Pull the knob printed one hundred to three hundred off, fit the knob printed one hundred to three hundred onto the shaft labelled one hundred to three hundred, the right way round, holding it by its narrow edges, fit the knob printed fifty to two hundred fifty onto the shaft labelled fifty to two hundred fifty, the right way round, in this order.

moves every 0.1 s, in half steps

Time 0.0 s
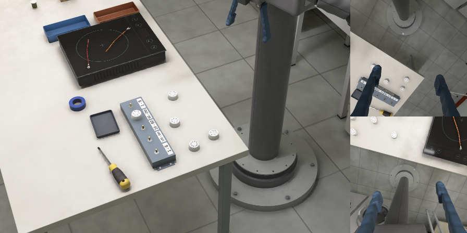C544 R506743658500600500426500567124e452693720 L542751599500600500575500433124e611703554

L500500500500500500460
L494502500500494500460
L487508497502486499460
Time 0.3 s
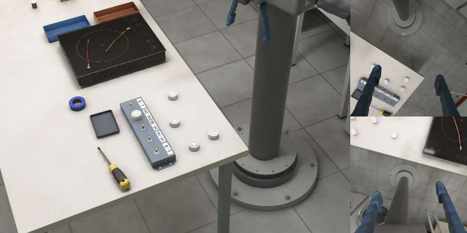C544 R506743658500600500426500567124e452693720 L542751599500600500575500434124e611703554

L471516493502468499500
L451526489503448497460
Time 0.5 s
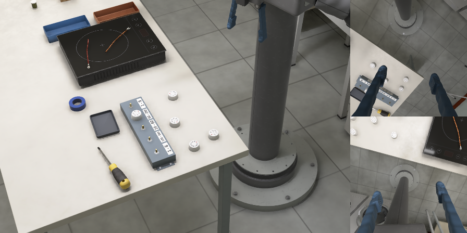C544 R506743658500600500426500567124e452693720 L541751599500600500579500438087e609704554

L433536486506428498466
L418544483506414498500
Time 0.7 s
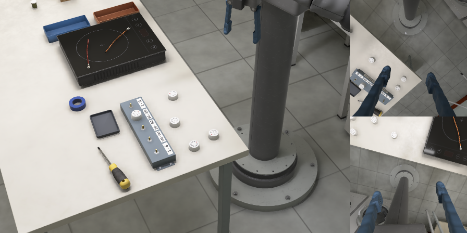C544 R506743658500600500426500567124e452693720 L536754598501600502588500452084e605706554

L412548482507406499500
L408550481507402499500
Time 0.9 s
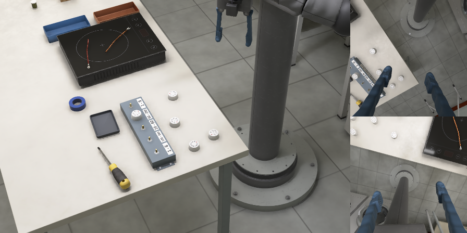C544 R506743658500600500426500567124e452693720 L529757596501600504597500475068e600709554

L408550481506400500500
L407550479507400502500
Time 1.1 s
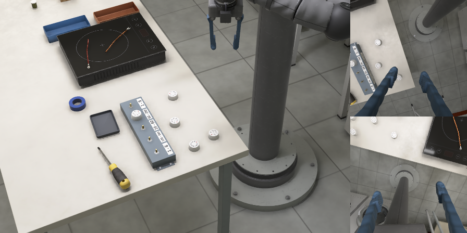C544 R506743658500600500426500567124e452693720 L522761595501600506600499502053e595712554

L407550479505400503500e445562507
L404550479507400505500
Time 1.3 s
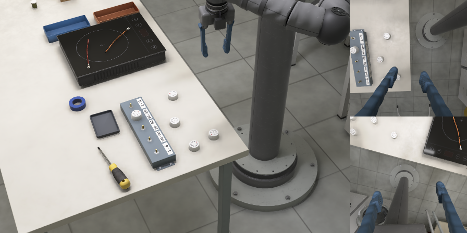C544 R506743658500600500426500567124e452693720 L515765593499600508596499528053e591716555

L404550479505400506500
L404550479505400506500
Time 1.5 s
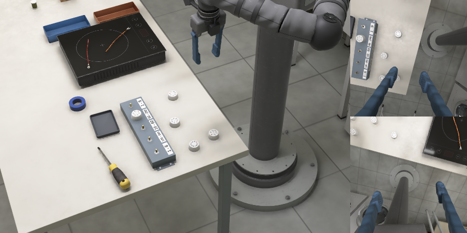C544 R506743658500600500426500567124e452693720 L508769592496600509585499553053e587721556

L405550477504400507500
L405550477504400507500
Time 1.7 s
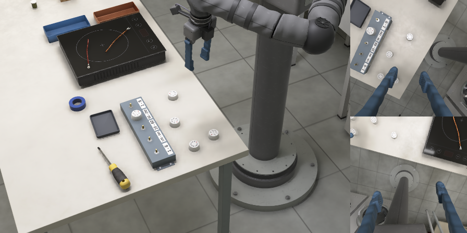C544 R506743658500600500426500567124e452693720 L500773590492599508568499573053e582726557

L405548477502400509500
L405548477502400509500e445558528
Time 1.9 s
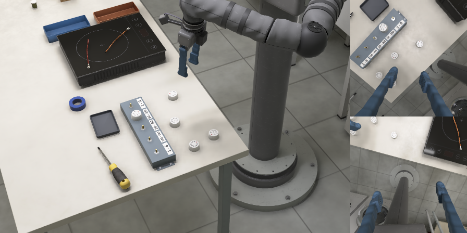C544 R506743658500600500426500567124e452693720 L493777588489599507546499589053e578729559

L405548477501400510500
L405550477501400510500
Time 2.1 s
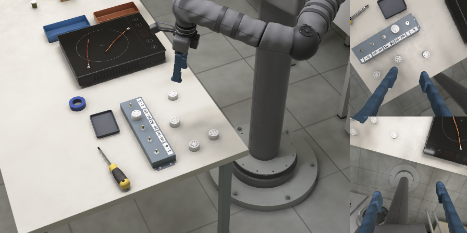C544 R506743658500600500426500567124e452693720 L486781587486599504521499598053e574734561

L405550477498400510500
L405550477496400508500e432522544
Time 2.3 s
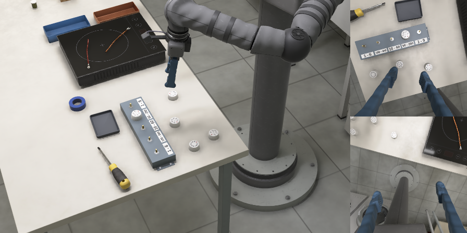C544 R506743658500600500426500567124e452693720 L479784585483599500494499600053e569737564

L407548476495400509500e429502549
L406548475495400509500e424488556
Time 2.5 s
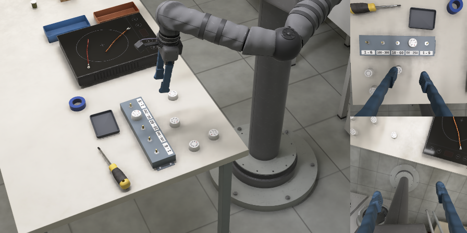C544 R506743658500600500426500567124e452693720 L472789583483598495468500595053e563738568

L406546475492400509500e418478564
L406546475492400509500e408478580
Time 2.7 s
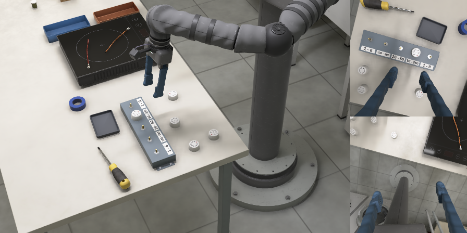C544 R506743658500600500426500567124e452693720 L464792581483598489444500583053e557737573

L413554477492406506500e407484591
L422562479492416506500
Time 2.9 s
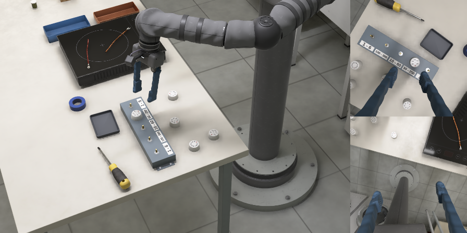C544 R506743658500600500426500567124e452693720 L457797579486598483424500565053e549736580

L442564484494436505500
L465560490
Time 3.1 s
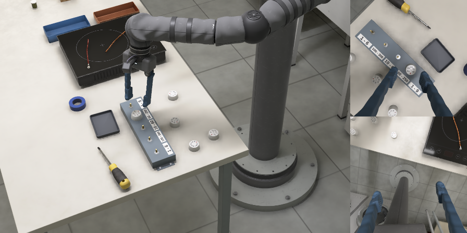C544 R506743658500600500426500567124e452693719 L452802578489597479412500548053e543736587

L485544494495482504500
hold
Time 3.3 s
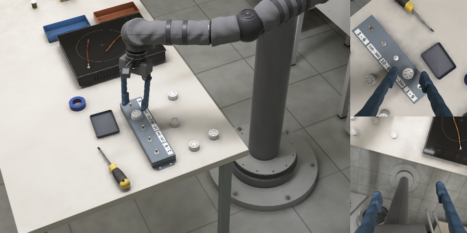C544 R506743658500600500426500567124e452693720 L450806577490597477409500542053e540738591

hold
hold
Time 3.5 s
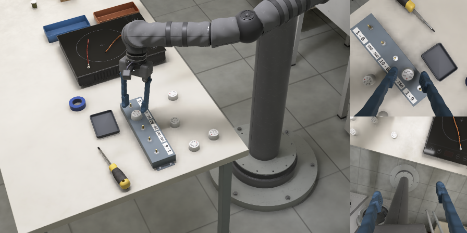C544 R506743658500600500426500567124e452693720 L450807577489597477409500541053e540739591

hold
L498512501
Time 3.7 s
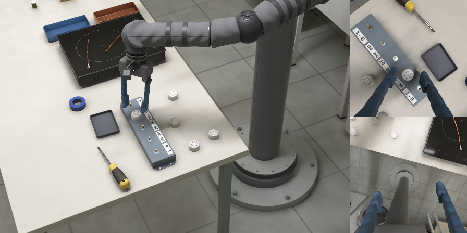C544 R506743658500600500426500567124e452693720 L450807577489597476409500541053e541739591

L500522503
L501538504
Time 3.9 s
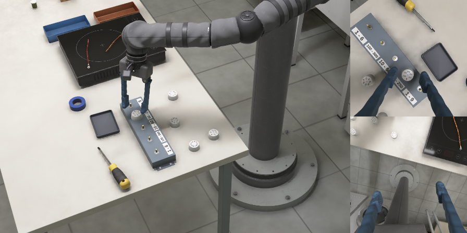C544 R506743658500600500426500567124e452693720 L450809578489597476409500541053e540740591

L503544503
L501544502e496516508
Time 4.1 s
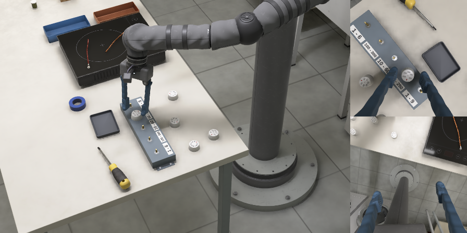C544 R506743658500600500426500567124e452693720 L450812578489597476409500541053e540742592

L500538500e496510508
L500524500
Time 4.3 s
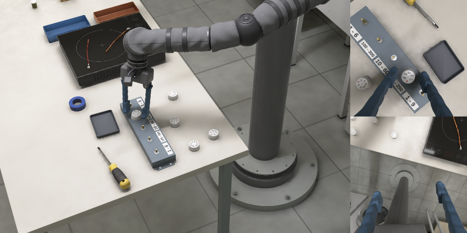C544 R506743658500600500426500567124e452693720 L450815578489597476409500541053e540743592

L500514500
hold
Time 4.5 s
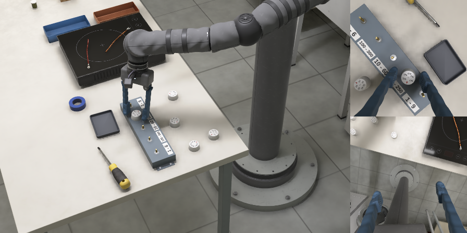C544 R506743658500600500426500567124e452693720 L450817578489597476409500541053e540743592

hold
hold
